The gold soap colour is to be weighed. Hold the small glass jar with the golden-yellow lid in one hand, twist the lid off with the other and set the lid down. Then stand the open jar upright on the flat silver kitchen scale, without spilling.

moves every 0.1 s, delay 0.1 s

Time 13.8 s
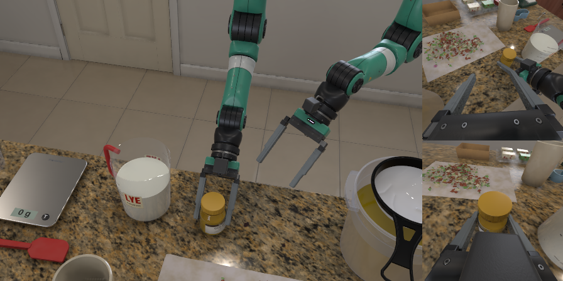C544 R500703390481552416402500522063e521630487 L533673402444568452426485565080e613630471

R502489504494498506500 L461501508502507497500
R502491507492498509500 L456500510502508496500
R499492510491498511500 L455500511502508496500
R497493514491499512500 L454500511502508497500
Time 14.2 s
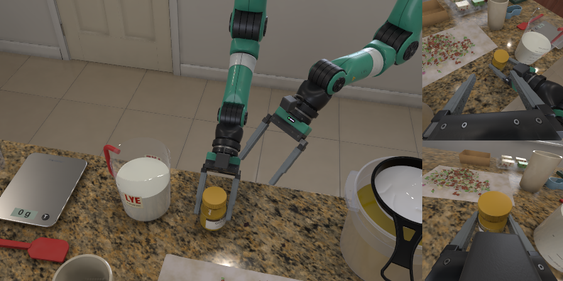C544 R500699392480546413402495520063e522630490 L522673405443570457430486570080e606628467

R494494516491500513500 L455502510503508497500
R492493518492502514500 L459506509504508495500
R490493518493503514500 L466511507505506492500
R491494517495503513500 L478517503507504489500
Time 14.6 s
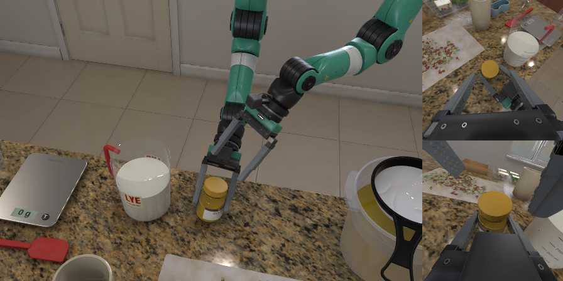C544 R498697397474532409404483521063e523631492 L506674408443574465436487576080e593623461

R492495515496503510500 L488521501508502487500
R494496510498503507500 L496520499508501486500
R496497507499502504500 L499517499507500486500
L500512500506500489500
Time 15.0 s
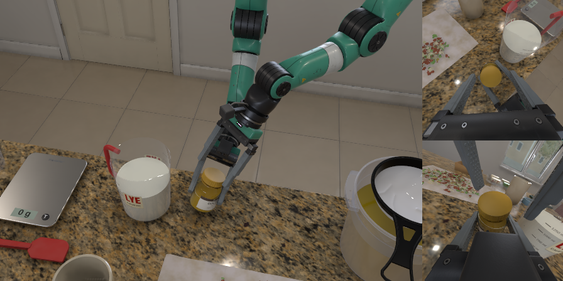C544 R496695402467524409408471526063e523631493 L500681409453584473438490577080e580614454

L501508500505500492500
R500500500499500500500 L501505500503500495500
L501503500
hold
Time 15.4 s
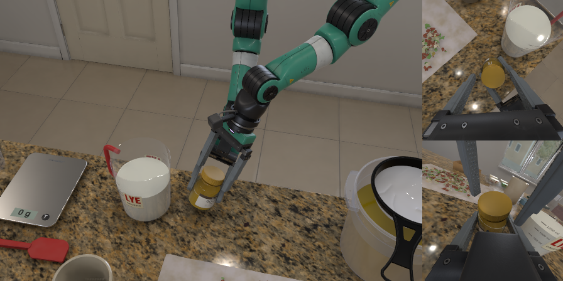C544 R495695403466523409409470527063e523631494 L500684409463590479437492577080e572604449

R500499499
hold
hold
hold
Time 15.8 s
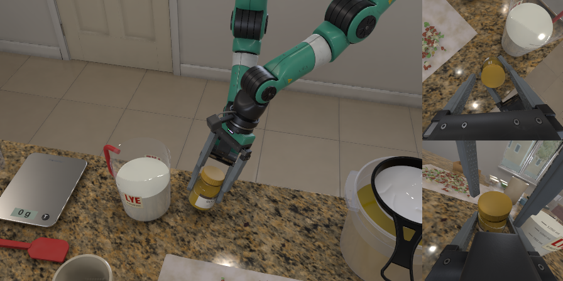C544 R495695403466522409409470527063e523631493 L500685409464591479436492577080e571603449

R500501500
L500500500500500500460
L500500500500500500460
R501500500 L500500500500500500460
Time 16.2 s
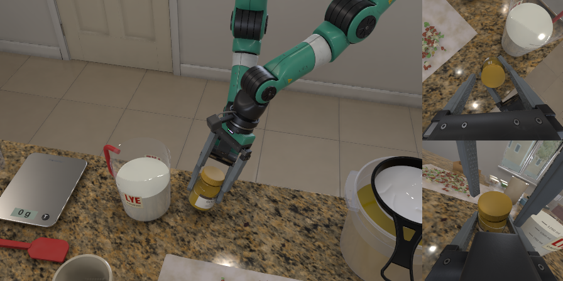C544 R495695403466522409408470527063e523631492 L500685409464591479436492577080e571603449

L500500500500500500460
L500500499500500500460
L500499499500500500490
L500499499501498500490
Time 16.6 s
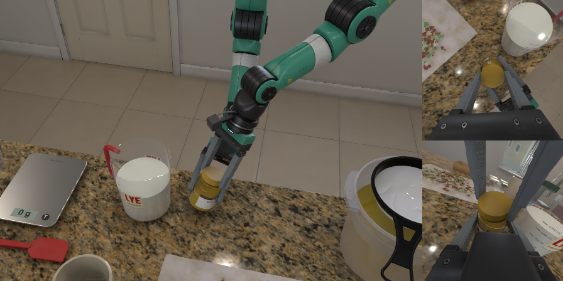C544 R495695403466523409408470527063e523631492 L500685409464591479436492577053e571603449

L500499500504490502490
L499500500508479505500
L499499500514466508500
R498499500 L498499500518455510500
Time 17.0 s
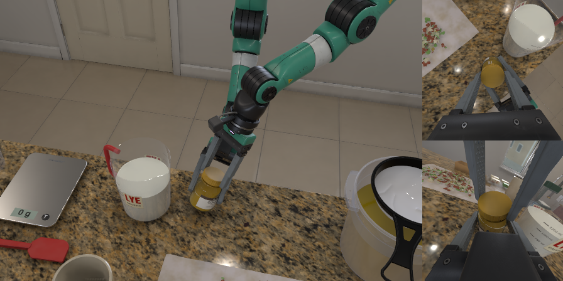C544 R496695403467523408408470525063e523631493 L500685409464591479430489571053e571604449

R498499500 L499499499521447512500
L499499500523442513500
L500500500524440513500
R500500500 L500500500524439513500
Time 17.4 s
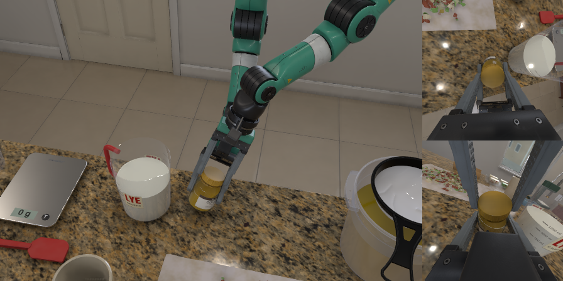C544 R495695403466523409408470527063e523631492 L500685409464591479407467516053e570603449

L500499499524440513500
L500499500524440514500
L500499500524440514500
R500500501 L500499500525439514500
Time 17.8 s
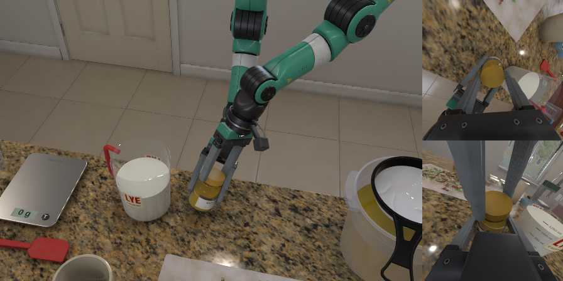C544 R495695403466523409409470527063e523631492 L500685409464591479437460434053e571603449

L499499500525439514500
L499499499525439514500
R500500500 L500499500524440514500
L500499499524440514500
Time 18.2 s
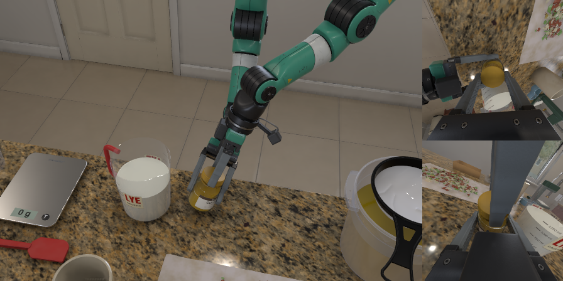C544 R495696403466523409409470527063e523631492 L500685409464591479497477403053e570603449

L500500500524440514500
L499500499525439514500
L499499499524439514500
L499499499524439514500
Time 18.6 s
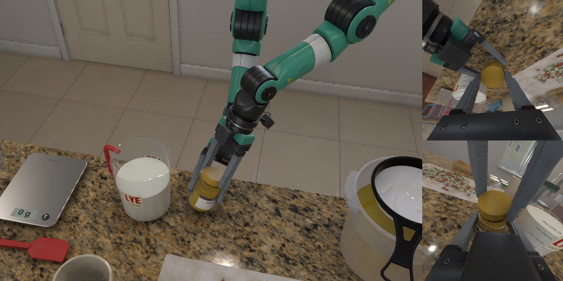C544 R495696403466523409409470527063e522630491 L500685409464591479572513432053e570603449

L500499500524440514500
R500500501 L500500500524440514500
L500500499524440514500
L499500499524439514500
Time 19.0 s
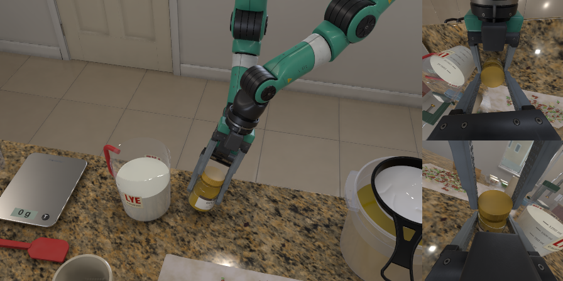C544 R495696403466523409409470527063e523630491 L500685409464591479593535493053e570603449

R500500500 L499499499524439514500
L500499499524439514500
L500500499524439514500
L500500499523440513500
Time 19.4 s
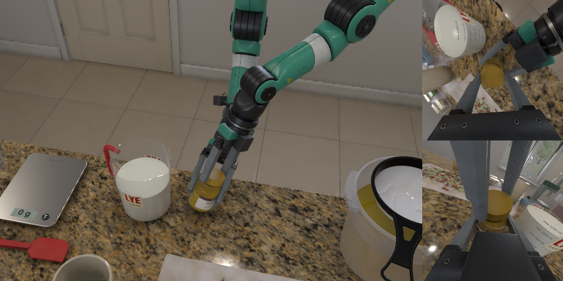C544 R495696403466523409408470527063e522630491 L500685409464591480556539573053e571603449

L499500499522444512500
L499500500520449511500
L500500500517457510500
L500500500513465508500
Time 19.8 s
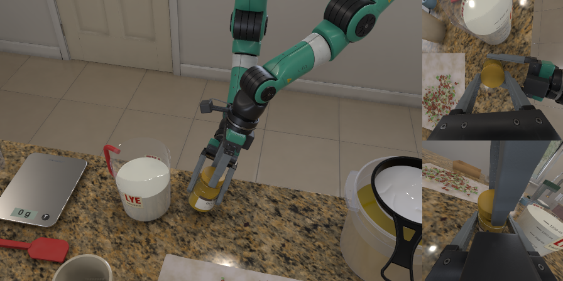C544 R495696403466523409408470527063e522630491 L500685409464591480499521598053e570602448

R500501500 L500499500508478505500
R499502500
R498503499 L500498500
R498504499 L501498500
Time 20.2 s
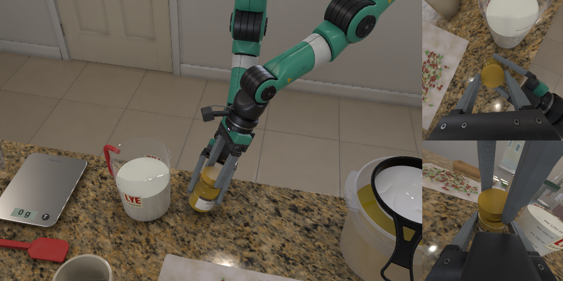C544 R495696403466522409408470527063e522630490 L500685409464591479466508594053e570603449

R498503499 L501497500
R499502499 L501497500
L501499501
hold
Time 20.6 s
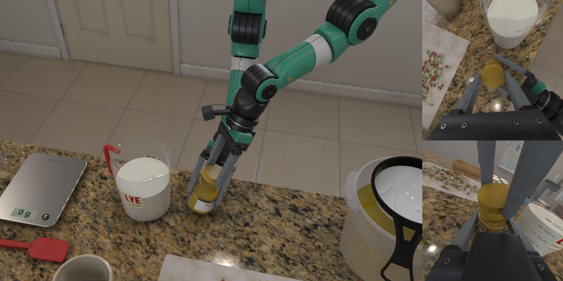C544 R494698403466522409408470527063e521630486 L500684409464591479466508594053e572605450

R500500500
hold
hold
L499498498499500502500
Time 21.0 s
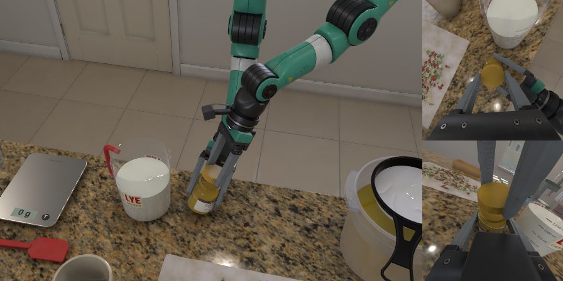C544 R494698402466522409408470527063e521630485 L500684409464591479467508594053e572605450

L498496495498499505500
L499493491496498508500
L502491486495497509500
L513494475495495508500
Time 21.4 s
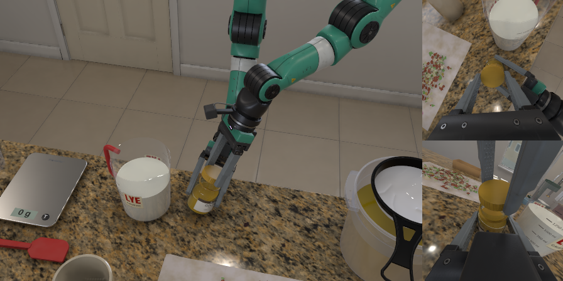C544 R494698402466522409408470527063e521630485 L500682407459588476465509593053e576610451

L524500465497492505500
R500501500500500499500 L534508461499490501500
R501501500501500498500 L538514466501489498500
R501502500501500496500 L540523478504491494500
